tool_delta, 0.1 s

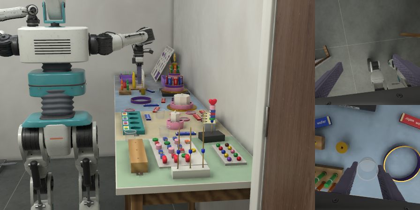R -121 446 2425, 1 100 0, 12 0 -99, 50. L -729 245 2206, 0 100 0, 99 0 13, 128. Base. Camera 556, 0 24 97, 100 0 0

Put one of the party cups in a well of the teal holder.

R500500499500500500496 L499500500500500500500 B472500500
